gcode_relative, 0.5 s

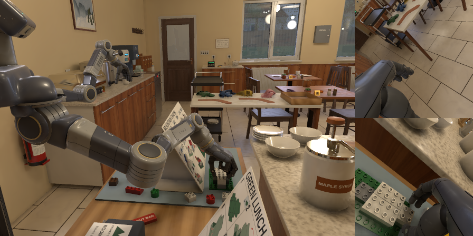R 627 -351 73, 0 0 -100, 74 -67 0, 38, tips 15 21 124, 23 74 125, 6 74 125, -10 42 57, -22 41 51. L 620 470 357, 0 0 -100, -94 -34 0, 96, tips 15 12 123, 21 -106 124, 4 -106 125, -13 -107 122, -28 -104 102. Base. Camera 15 -914 548, 56 77 -29, 80 -60 -3

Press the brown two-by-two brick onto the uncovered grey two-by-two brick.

T1 G91 G1 X-29.2 Y4.4 Z81.1 A-0.4 B0.1 C19.8 S46.4
T1 M100 (thumb) 0.0 -1.2 0.0
T1 M100 (index) 0.0 0.9 0.0
T1 M100 (middle) 0.1 0.3 1.1
T1 M100 (ring) 0.1 -0.3 2.7
T1 M100 (little) -0.1 -1.5 4.8
T2 G91 G1 X-0.3 Y0.0 Z0.2
